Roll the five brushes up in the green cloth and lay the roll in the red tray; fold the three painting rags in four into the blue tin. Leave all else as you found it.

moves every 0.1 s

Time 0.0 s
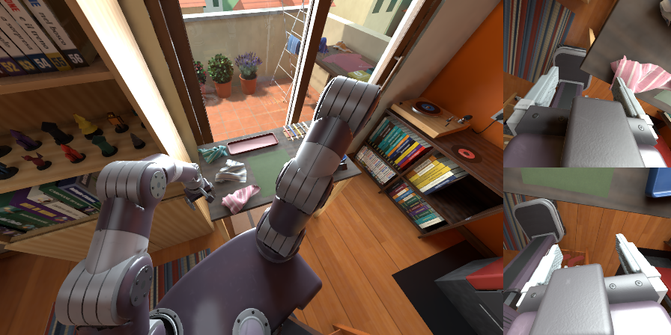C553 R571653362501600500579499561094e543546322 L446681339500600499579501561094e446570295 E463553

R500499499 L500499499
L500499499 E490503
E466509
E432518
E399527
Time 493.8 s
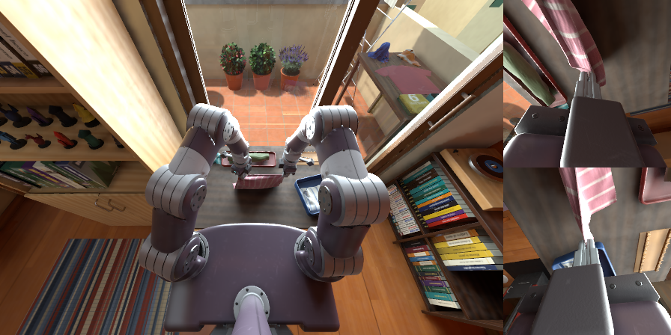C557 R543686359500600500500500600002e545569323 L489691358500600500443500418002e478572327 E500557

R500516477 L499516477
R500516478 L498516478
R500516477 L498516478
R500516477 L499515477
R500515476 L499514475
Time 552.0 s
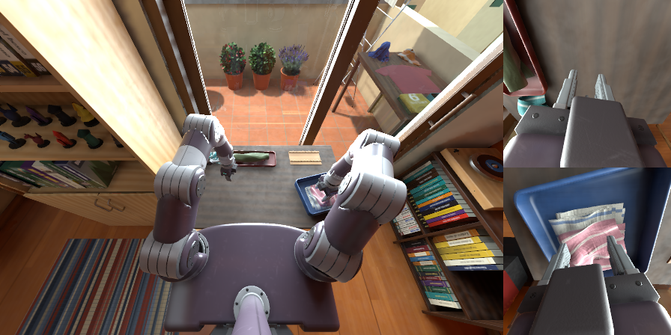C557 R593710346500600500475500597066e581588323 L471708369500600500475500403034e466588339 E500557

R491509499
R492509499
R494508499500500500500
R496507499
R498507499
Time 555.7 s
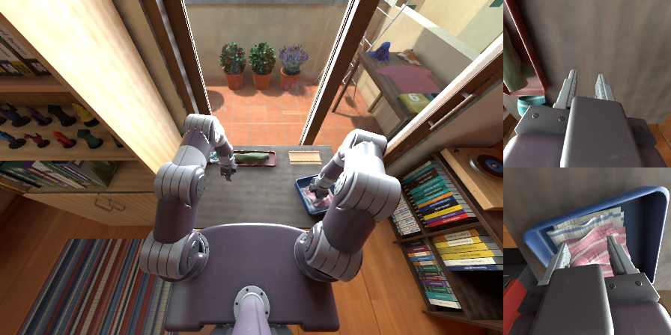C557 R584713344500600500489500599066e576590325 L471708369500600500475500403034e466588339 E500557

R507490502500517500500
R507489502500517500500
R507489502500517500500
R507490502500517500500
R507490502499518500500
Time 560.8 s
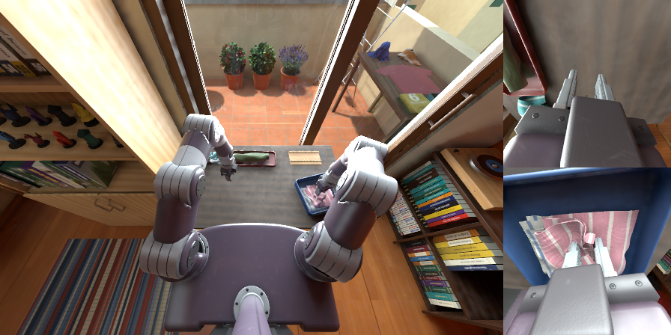C557 R597719352500600500594500535024e583599327 L471708369500600500475500403034e466588339 E500557

R497499498
R498499498500500500497
hold
R499499499500500500497
hold
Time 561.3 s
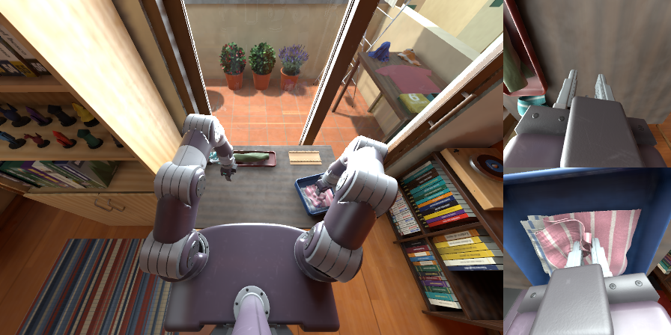C557 R596719352500600500594500535018e583598327 L471708369500600500475500403034e466588339 E500557

R499499499500500500497
hold
R499499499500500500497
hold
R500499500500500500497
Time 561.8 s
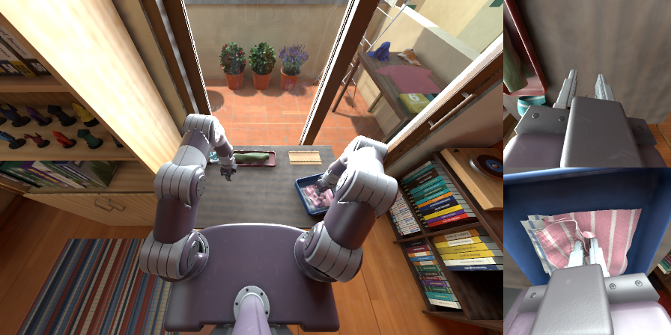C557 R596719352500600499594501535011e583598327 L471708369500600500475500403034e466588339 E500557

hold
R499499499500500500497
R499499499
hold
hold
R499500499500500499497
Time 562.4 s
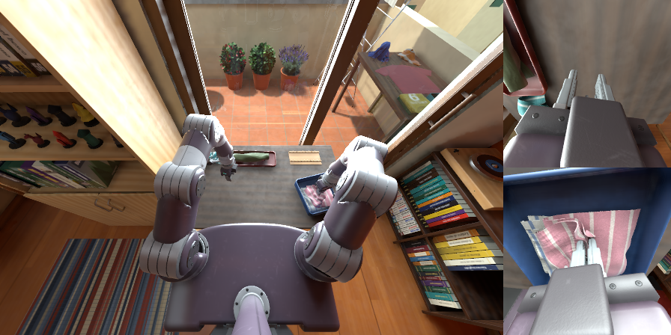C557 R596719352500600499594501535008e583598327 L471708369500600500475500403034e466588339 E500557

hold
R499501499500500500497
hold
hold
R500497499500500500504
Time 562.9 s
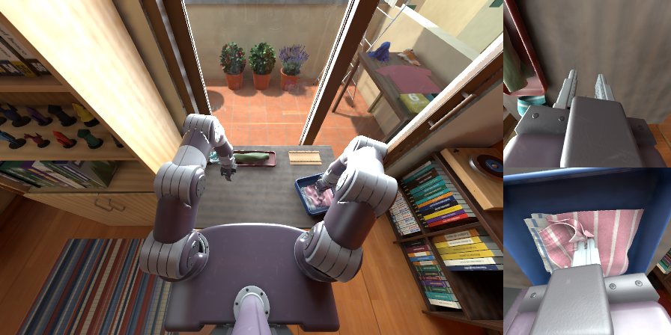C557 R596719352500600499594500535003e583598327 L471708369500600500475500403034e466588339 E500557

R501493499
R502492499
R502491499
R501490499
R501490499501501500500
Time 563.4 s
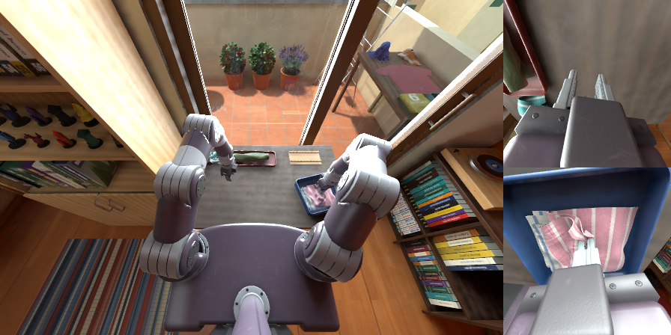C557 R597715352500600499594500535003e583595326 L471708369500600500475500403034e466588339 E500557

R502491499
R503492499500502500500
R503492499499503500500
R503492499500503500500
R503492499500503500500
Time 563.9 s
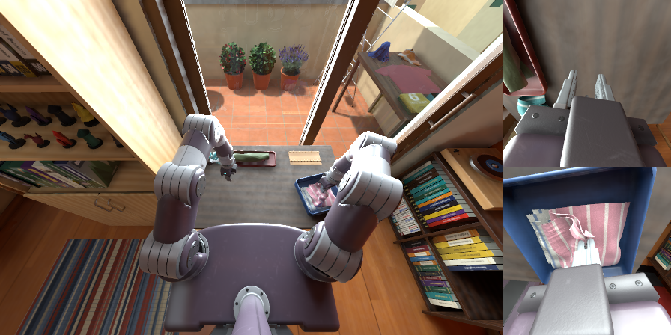C557 R599711352500600500595500531003e583592325 L471708369500600500475500403034e466588339 E500557

R503493499500503500500
R503493499500503500500
R504494499500503500500
R505495499500503500500
R506497499500504500500
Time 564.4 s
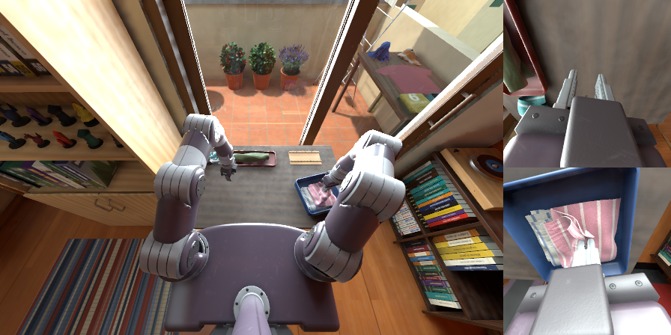C557 R601709352500600500597500526003e585590324 L471708369500600500475500403034e466588339 E500557

R507498499500504500500
R508499499500504499500
R508499499500504499500
R507499499500504500500
hold
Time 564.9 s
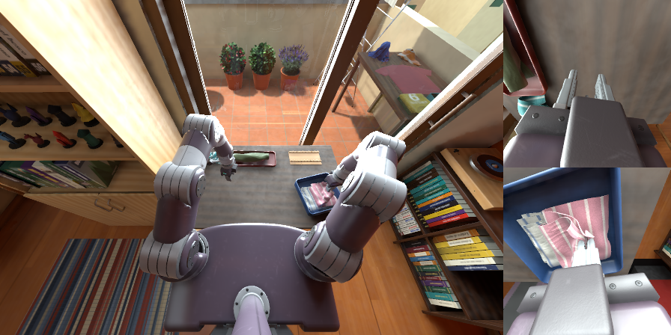C557 R606708352500600500598500519003e587591323 L471708369500600500475500403034e466588339 E500557

hold
hold
hold
hold
R502500497
R504501494
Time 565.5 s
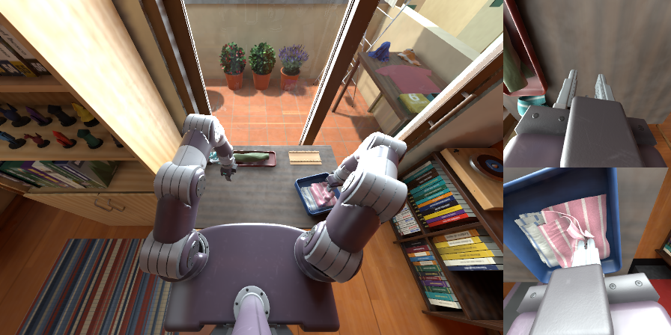C557 R607709351500600500598500518003e587591323 L471708369500600500475500403034e466588339 E500557

R505501492
R504501492
R504501493
R504502493
R505502493
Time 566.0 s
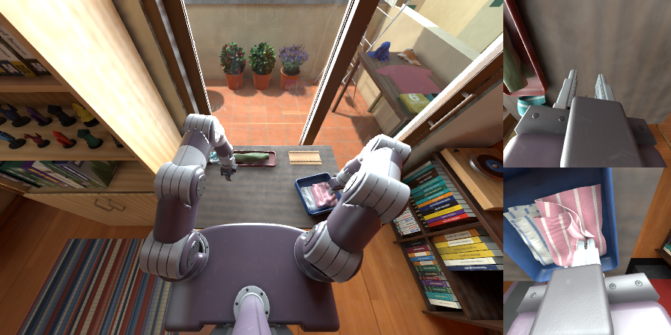C557 R609710348500600500598500518003e590592321 L471708369500600500475500403034e466588339 E500557

R505502494
R504503496
R503504498
R503504500
R503504501
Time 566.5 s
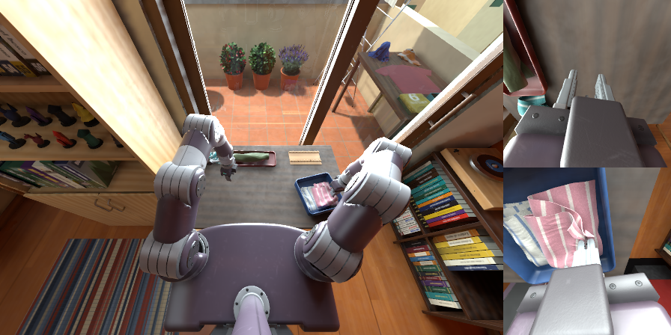C557 R612713347500600499598500518003e591594321 L471708369500600500475500403034e466588339 E500557

R503504501
R502504501
R501504501
R500504501
R499503502
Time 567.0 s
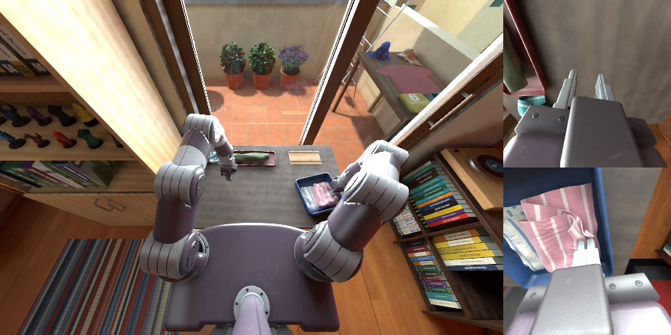C557 R613715348500600499598501518003e592597321 L471708369500600500475500403034e466588339 E500557

R499502502
R498502502
R498502502
R499501501
hold
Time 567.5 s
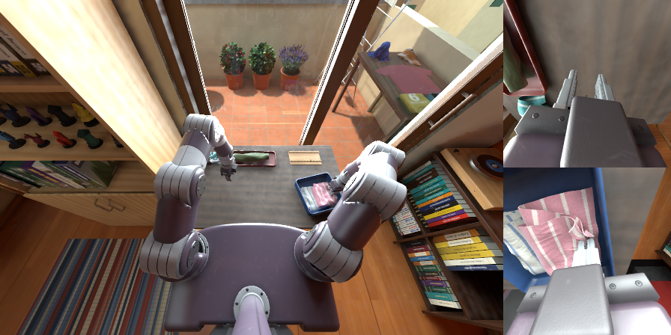C557 R613717349500600499598500518003e592599322 L471708369500600500475500403034e466588339 E500557

R499499499
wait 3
R499500500
R498501500
R497501500
R497501499
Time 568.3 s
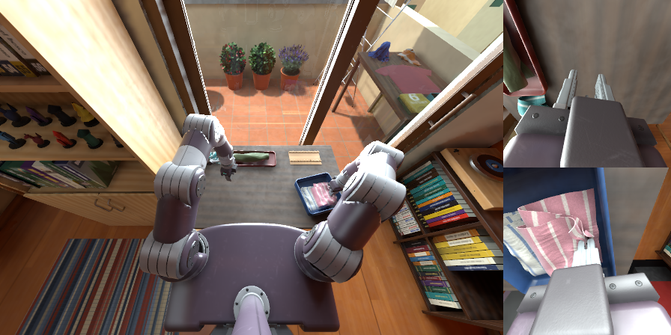C557 R612718350500600499598500518003e592599322 L471708369500600500475500403034e466588339 E500557

R498500499
hold
hold
R499499499500500500521
hold
hold
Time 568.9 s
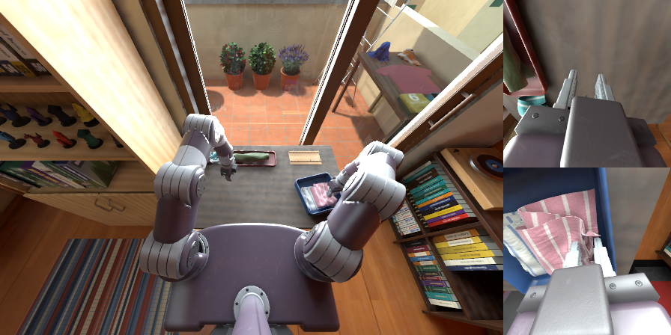C557 R612718350500600499598501518025e592600323 L471708369500600500475500403034e466588339 E500557

hold
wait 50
R499495499
R498491499
R498488499
R498488499
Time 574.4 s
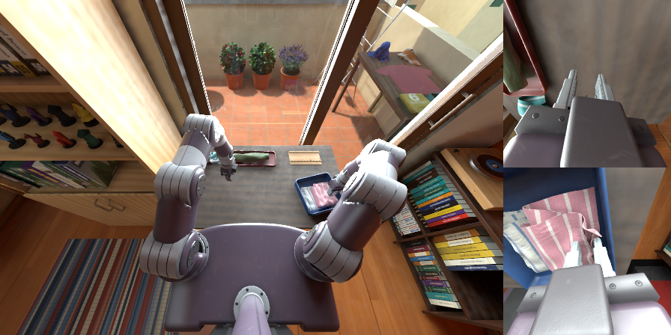C557 R612715349500600500598500518024e591597322 L471708369500600500475500403034e466588339 E500557

R498488499
R497487498
R494485497500499500500
R491483496
R489482495500498500500
